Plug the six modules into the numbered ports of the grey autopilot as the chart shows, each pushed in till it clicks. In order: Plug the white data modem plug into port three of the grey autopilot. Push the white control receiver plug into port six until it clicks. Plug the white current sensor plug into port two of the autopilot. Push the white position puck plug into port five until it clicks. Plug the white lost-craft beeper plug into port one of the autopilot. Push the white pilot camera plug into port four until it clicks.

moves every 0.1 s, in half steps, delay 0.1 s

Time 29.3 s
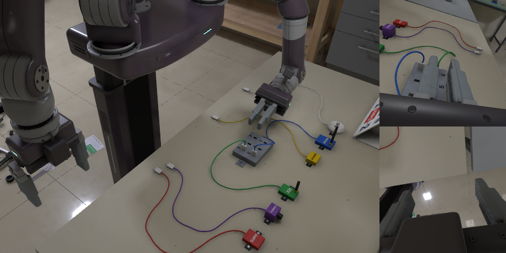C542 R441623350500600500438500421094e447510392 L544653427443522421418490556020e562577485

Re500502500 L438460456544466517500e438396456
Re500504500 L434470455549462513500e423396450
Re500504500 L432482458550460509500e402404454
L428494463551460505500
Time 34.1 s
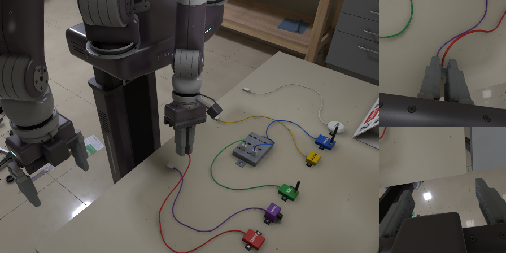C542 R441623350500600500438500421094e448511393 L497655402495594467420477445013e506541456

Re500498497 L544478504464510496500e532526589
Re500498497 L557480509456520493500e535508550
Re501500498 L569482513449530488500e547502514
L576486515449538488500e565510492
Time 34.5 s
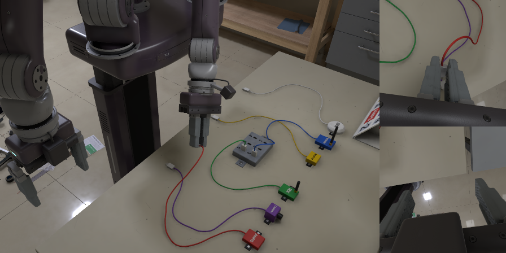C542 R441623350500600500438500421094e448510392 L507650403493581442414466462013e513544473

Re499502502 L576492518451542489500e587526479
L575498522451542492500e608542474
Re500502503 L576504528453542493500e616564493
Re500498500 L577508533453542493500e617580515
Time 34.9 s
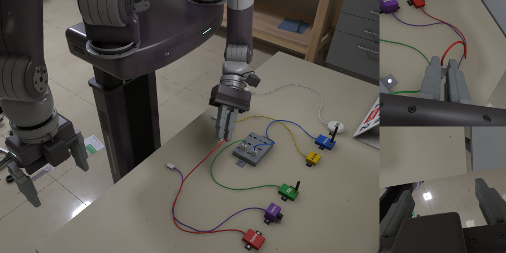C542 R441624350500600500438500421094e448511393 L523648406478556420406466503013e530549470

Re500498497 L575514537453542491500e607594530
Re500498497 L571522541454542489500e592602537
L567528541458540487500
L556536538467534488500
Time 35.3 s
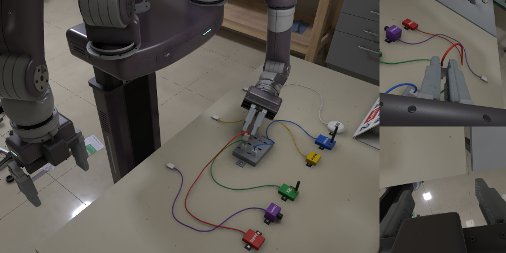C542 R441623350500600500438500421094e447510392 L539650413454529416411481542013e553568475

L541540532477526488500
L525540523485516489500
L513536512490510493500
L506526505
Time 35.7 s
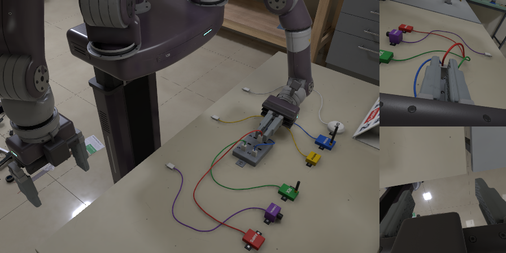C542 R442623350500600500438500421094e447510392 L549659419439518423421497562013e563585480

L502516501
hold
hold
hold
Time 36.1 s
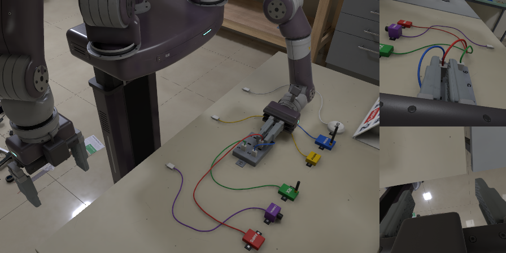C542 R441623350500600500438500421094e447510392 L550663420438517424422500563013e564590480

L499502502
L497506500
L499506502500498500500
L499506502
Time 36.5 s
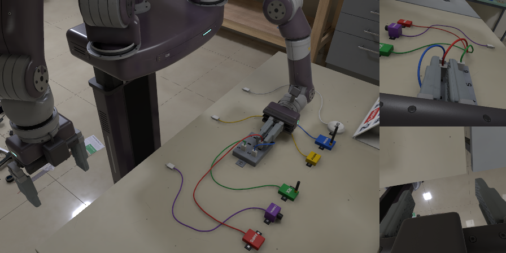C542 R441623350500600500438500421094e447510392 L550664420438517424422500563013e564591480

L498508503
L498510503
L499512502
L497516500
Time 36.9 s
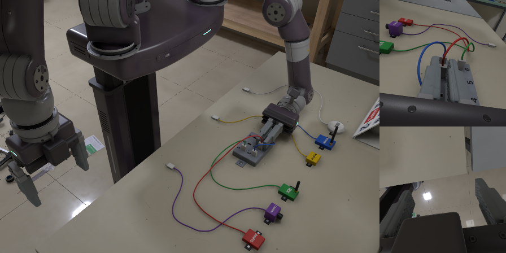C542 R441623350500600500438500421094e447510392 L550665420438516423422500562013e563593480

hold
L497512500
hold
hold
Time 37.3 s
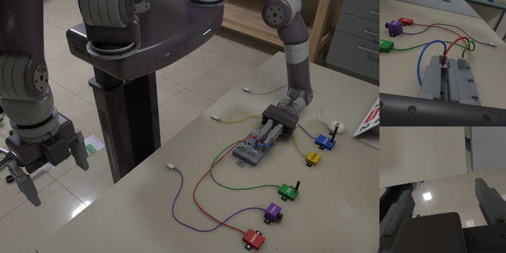C542 R441623350500600500438500421094e447510392 L550666420438516423422500562013e563594480

L497512500
L497516500
hold
hold
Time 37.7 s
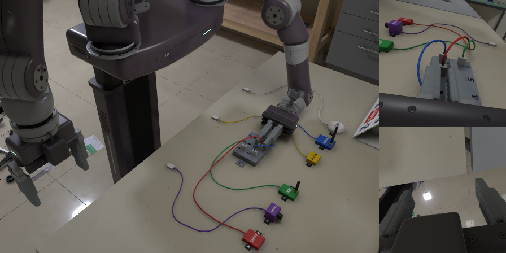C542 R441623350500600500438500421094e447510392 L550666420438515423422501563013e563595480

L497508500
L497504500
L497502500
hold
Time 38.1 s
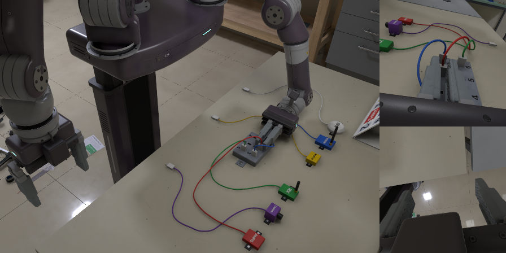C542 R441624350500600500438500421094e447510392 L550666420438516423422500562013e563594480

hold
L499498502
L499496502
hold
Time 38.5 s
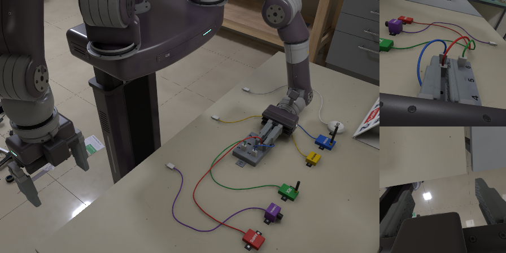C542 R441623350500600500438500421094e447510392 L550666420439517423422500562013e563594480

hold
hold
L499496502500500500510
L499496502500500500505
hold
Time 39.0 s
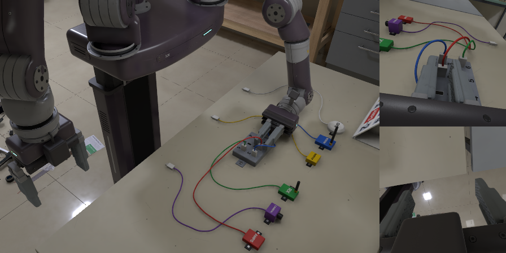C542 R441623350500600500438500421094e447510392 L550666420439518423422500562022e563593480

hold
L504496508
L513494519
L524492535
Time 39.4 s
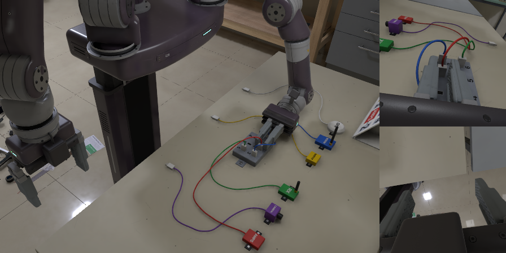C542 R441623350500600500438500421094e447510392 L550666421439518423422500562018e564593480

L533488546
L535480547
L528466543503500502500
L519452536511498505500
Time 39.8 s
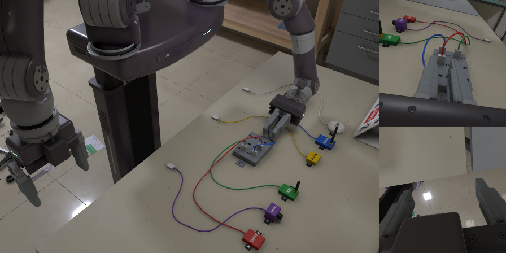C542 R441623350500600500438500421094e447510392 L557662429439518423422499562018e567590486

L507440532521496508500
L496438536532492513515
L493448547544486517500
L492460556553480519500
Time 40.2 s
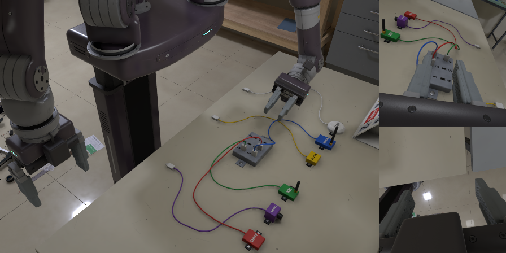C542 R441623350500600500438500421094e447510392 L558651437442528424419482556033e568574491

L492470563558474519500
L492482566557472516500
L491494567559470513500
L491506567560468509500
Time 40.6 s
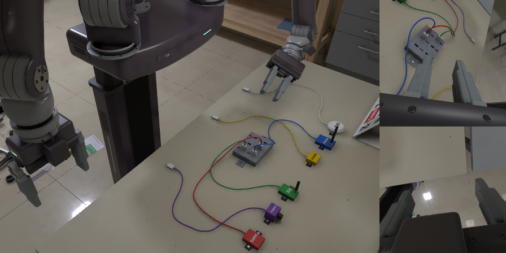C542 R441623350500600500438500421094e447510392 L557646450452552430415454525033e564553498

L491514570560466506500
L490520572559466503500
L491526575559464500500
L491530575559464500500
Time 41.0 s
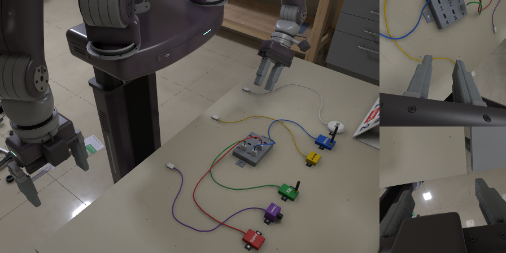C542 R441623350500600500438500421094e447510392 L555649465466578447416450480033e557539501

L492532576560464499500
L491534577560462496500
L492534580559462493500
L492534576555464493500
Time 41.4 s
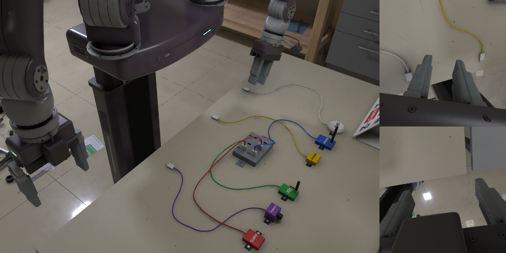C542 R441623350500600500438500421094e447510392 L553656481478595477427468440033e555534500

L494534567549470493500
L494536557542476493500
L495534541530482492500
L496528526519488494500
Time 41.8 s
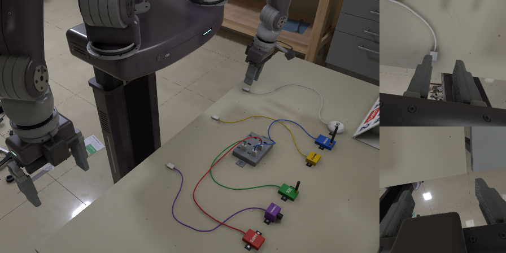C542 R441623350500600500438500421094e447510392 L552664494484599504441494419033e562537492

L497520515
L498510506503500500500
hold
hold
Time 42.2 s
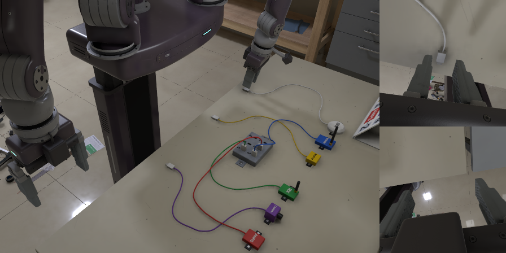C542 R441623350500600500438500421094e447510392 L552668496485598510444500417033e564542490

hold
L500510503500502500496
L501522506500504500492
L501530506500506500500
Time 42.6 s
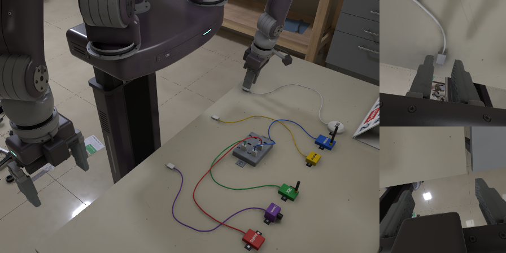C542 R441623350500600500438500421094e447510392 L552669496485598510443500418025e565542489

L500532503
L500528503498502499500
L500518503
L500510503
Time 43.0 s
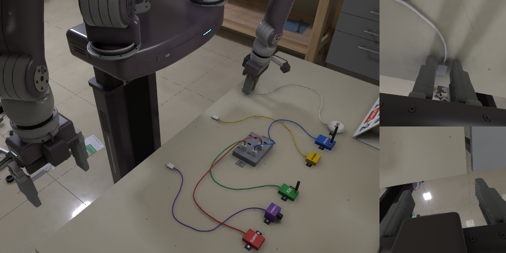C542 R441623350500600500438500421094e447510392 L552676497486598510441500419025e565549489

hold
L500508500500502500475
hold
hold
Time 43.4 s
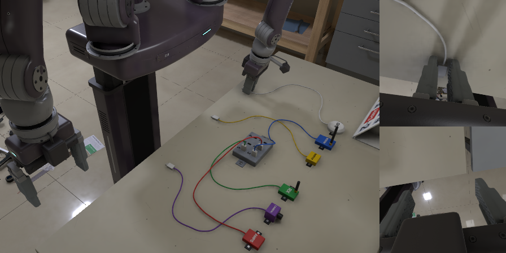C542 R441623350500600500438500421094e447510392 L552676497487599510441500420013e564550490

L500508503
hold
hold
L500498503
L500488500499500502500
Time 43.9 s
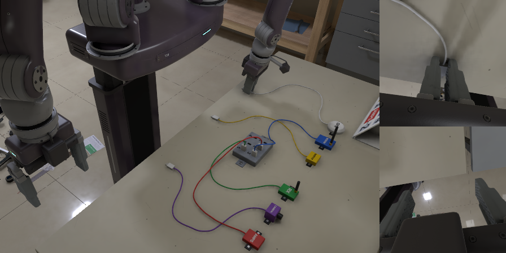C542 R441624350500600500438500421094e447510392 L552676497487599510440500420013e564550490

L500468490494504505500
L498452476485510507500
L493446458475516511500
L491446444464522516500
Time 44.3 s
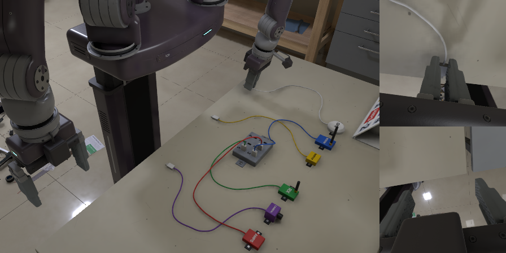C542 R441623350500600500438500421094e447510392 L552668493483599504437492423013e563544490

L490444431456528517500
L491444424448532517500
L491450420445536515500
L493458421443536511500
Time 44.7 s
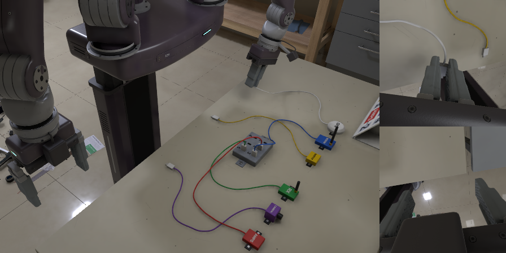C542 R441623350500600500438500421094e447510392 L550657477470593477425462446013e557535495

L492468423441536507500
L493474424440536504500
L493482424440536501500
L492488425440534498500
